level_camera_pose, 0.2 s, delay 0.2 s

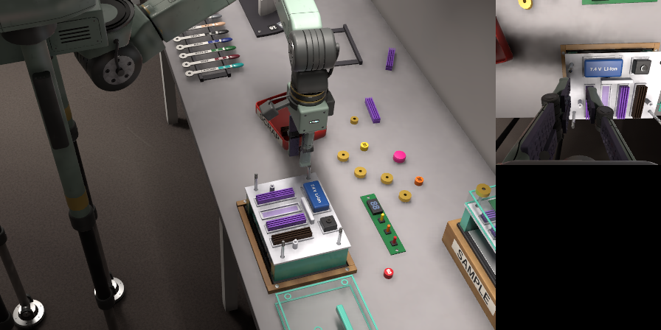R 107 972 945, 0 100 1, 25 1 -97, 20. Base. Camera 1135, 0 73 68, 100 0 0
R527743486500600501525501403020 B500500500

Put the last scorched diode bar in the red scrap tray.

R526743462500600500527500404020
